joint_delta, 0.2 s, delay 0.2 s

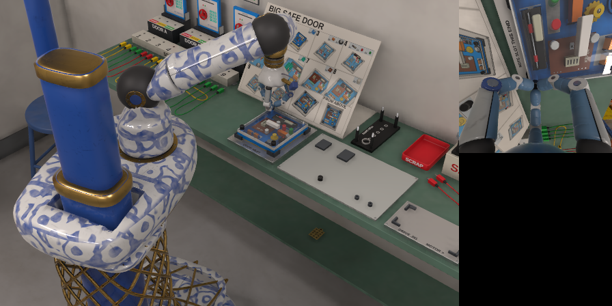R joints -111 -64 -114 105 -68 62 -97, 480 -184 42, 0 0 -100, -54 84 0, 8, tips 0 -12 133, 10 6 133, -11 6 133. Torso joints 525. Base. Camera -971 -740 1061, 71 35 -61, 43 -90 -2

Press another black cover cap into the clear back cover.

R496492491498492494503492t500510493i486492489m514492488 B500500500
